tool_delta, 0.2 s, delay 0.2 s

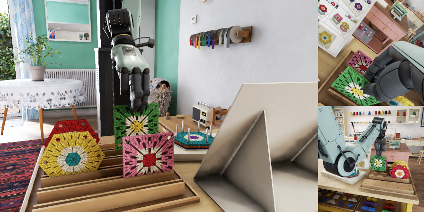R -59 124 607, 0 100 -1, 35 -1 -94, 1, tips 19 46 149, 30 67 150, 9 66 150, -13 50 68. Camera 304, 0 20 98, 100 -2 0

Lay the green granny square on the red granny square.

R525497445503488486499t501515495i499494498m499493497r500500499
